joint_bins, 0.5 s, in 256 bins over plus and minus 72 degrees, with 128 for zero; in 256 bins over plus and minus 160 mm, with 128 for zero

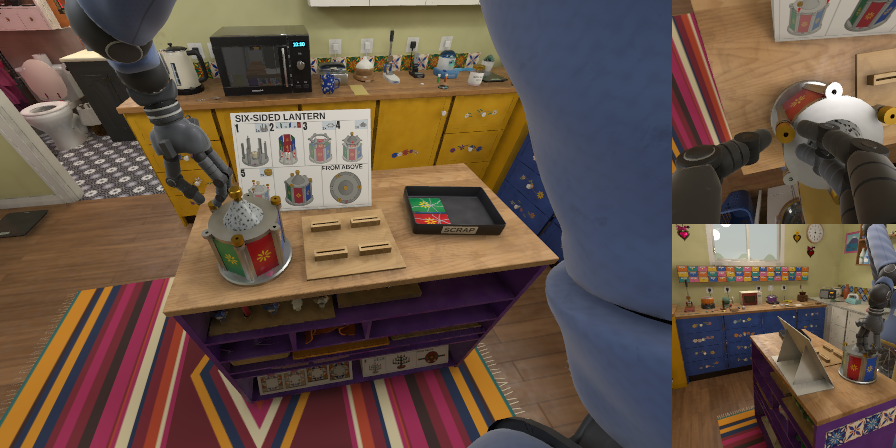R joints 142 -11 -134 96 -35 50 -58, 678 189 182, -5 -10 -99, -24 -96 11, 28, tips 0 -26 177, 15 24 178, -15 25 178. Torso joints 572. Camera 137 -16 553, 72 -13 -68, -18 -98 0

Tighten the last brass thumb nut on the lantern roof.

133 124 120 130 144 130 50 48 128 128 128 128 128 128 128 128 128 129
